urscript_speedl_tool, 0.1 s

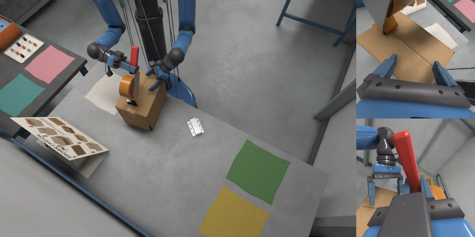R -250 857 677, 89 13 -43, -25 -65 -72, 26. L -202 1004 705, -69 70 -16, -22 0 97, 94. Base. Camera 1239, -4 90 43, 100 5 0

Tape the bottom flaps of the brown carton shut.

speedl(in_tool([0.000, 0.000, 0.000, 0.00, 0.00, 0.00]), a=5) # right
rq_move(254) # right
speedl(in_tool([-0.014, -0.060, -0.005, -0.40, -0.01, 0.38]), a=5) # left
rq_move(1) # left
set_base([0.000, 0.000, 0.00])
